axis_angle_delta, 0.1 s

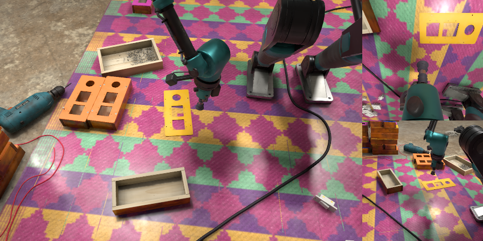R 260 -309 128, 3 -11 -99, -92 -40 1, 40. Camera 761 -303 723, -60 -7 -80, -11 99 -1

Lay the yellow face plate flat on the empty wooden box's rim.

position: 0.2 -1.7 -4.6; rotation: 0.97 0.26 0.00 3.3
